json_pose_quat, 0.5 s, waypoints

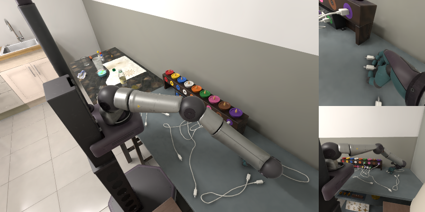R 487 -430 -2, -11 36 -93, 96 29 0, 11, tips 18 29 107, 17 65 108, 6 44 74, -10 40 66, -22 39 60. Base. Camera -40 -634 801, 35 67 -65, 82 -55 -13
{"arm": {"position": [0.487, -0.430, -0.002], "rotation": [0.153, -0.587, -0.787, -0.115], "gripper": 0.011, "thumb": [0.018, 0.029, 0.107], "index": [0.017, 0.065, 0.108], "middle": [0.006, 0.044, 0.074], "ring": [-0.010, 0.040, 0.066], "little": [-0.022, 0.039, 0.060]}, "base": [0.000, 0.000, 0.000]}

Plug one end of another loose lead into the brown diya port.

{"arm": {"position": [0.486, -0.426, -0.004], "rotation": [0.152, -0.587, -0.787, -0.115], "gripper": 0.001, "thumb": [0.018, 0.034, 0.106], "index": [0.019, 0.056, 0.108], "middle": [0.006, 0.044, 0.073], "little": [-0.021, 0.039, 0.060]}}
